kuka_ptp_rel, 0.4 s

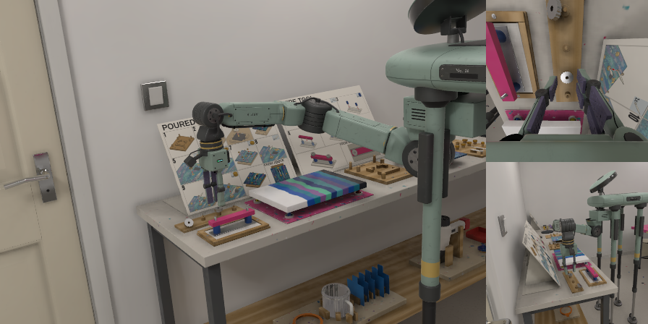R joints -16 105 -85 74 -77 99 2, 572 484 61, 0 0 -100, 100 0 0, 34. Torso joints 581. Base. Camera -660 1100 539, 83 -48 -26, -52 -85 -9

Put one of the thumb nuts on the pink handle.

PTP_REL {A1 0.41, A2 -1.36, A3 -0.96, A4 1.30, A5 -0.93, A6 -1.50, A7 0.39}
